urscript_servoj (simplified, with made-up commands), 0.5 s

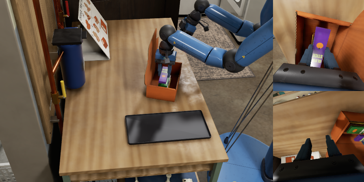R joints 4 2 111 9 -89 -21, 524 -209 923, 40 13 -91, -33 94 -1, 44. L joints -21 25 74 0 -100 -67, 553 35 879, -1 1 -100, 100 3 -1, 35. Torso joints 734. Base. Camera 379 1279 1822, 19 -74 -65, -97 -26 1
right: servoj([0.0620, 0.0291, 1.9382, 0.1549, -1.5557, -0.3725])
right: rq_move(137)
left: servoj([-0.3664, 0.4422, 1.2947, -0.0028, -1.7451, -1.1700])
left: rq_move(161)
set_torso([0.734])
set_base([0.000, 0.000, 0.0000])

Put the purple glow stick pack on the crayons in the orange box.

right: servoj([0.0631, 0.0287, 1.9384, 0.1565, -1.5556, -0.3736])
left: servoj([-0.4131, 0.4763, 1.1088, -0.0015, -1.5865, -1.1318])
left: rq_move(177)
set_base([0.000, 0.000, -0.0001])
